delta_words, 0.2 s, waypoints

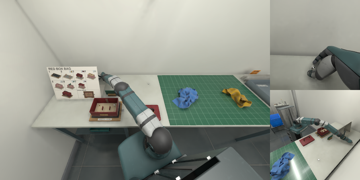R -415 698 786, -73 67 13, 15 -3 99, 16, tips 16 25 124, 16 69 126, 6 44 74. Base. Head -23 49. Camera 712, 0 76 65, 100 0 0

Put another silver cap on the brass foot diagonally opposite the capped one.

R right 2 tipaway 0 close 6t499505500i500494500m500500500 B500500500
